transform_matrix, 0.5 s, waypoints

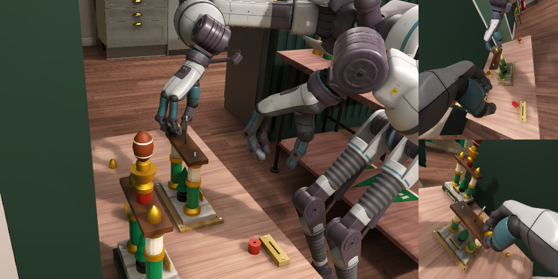R 731 27 212, 0 0 -100, 94 34 0, 13, tips 19 46 152, 34 77 153, 9 82 154. L 656 361 296, 0 0 -100, -57 82 0, 39, tips 22 -28 153, 33 -87 154, 9 -88 154. Base. Camera 1096 944 698, -39 -79 -47, -91 41 6
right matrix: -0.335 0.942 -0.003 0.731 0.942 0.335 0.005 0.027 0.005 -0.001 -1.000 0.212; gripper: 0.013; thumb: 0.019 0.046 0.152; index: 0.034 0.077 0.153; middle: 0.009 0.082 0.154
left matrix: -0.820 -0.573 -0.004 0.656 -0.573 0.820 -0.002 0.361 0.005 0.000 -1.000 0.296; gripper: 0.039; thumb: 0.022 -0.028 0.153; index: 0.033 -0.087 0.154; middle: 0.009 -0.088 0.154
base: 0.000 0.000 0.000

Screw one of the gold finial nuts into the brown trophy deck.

right matrix: -0.149 0.989 0.000 0.732 0.989 0.149 -0.003 0.027 -0.003 -0.001 -1.000 0.211; gripper: 0.000; thumb: 0.027 0.080 0.136; index: 0.031 0.064 0.149; middle: 0.008 0.063 0.146
left matrix: -0.820 -0.573 -0.005 0.657 -0.573 0.820 -0.003 0.361 0.006 0.000 -1.000 0.295; index: 0.033 -0.087 0.155; middle: 0.009 -0.087 0.154
